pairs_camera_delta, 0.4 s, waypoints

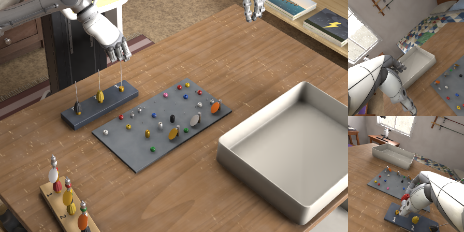R -157 -173 1689, 18 59 79, 66 52 -54, 5, tips 17 36 122, 19 67 123, 7 48 73, -10 45 66. L 175 -304 1600, -5 72 69, -56 -59 58, 104, tips 9 10 133, 25 -112 135, 6 -113 135, -11 -113 131. Camera 1203, 5 -72 -69

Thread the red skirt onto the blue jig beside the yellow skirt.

R: position x=-1 y=+30 z=+28 grip=-5 thumb thumb_x=-1 thumb_y=+3 thumb_z=-1 index index_x=+0 index_y=-3 index_z=-1 middle middle_x=+0 middle_y=+0 middle_z=+0 ring ring_x=+0 ring_y=+0 ring_z=+0 | L: position x=+0 y=+0 z=+0 rotation rx=-0.1 ry=+0.0 rz=+0.0
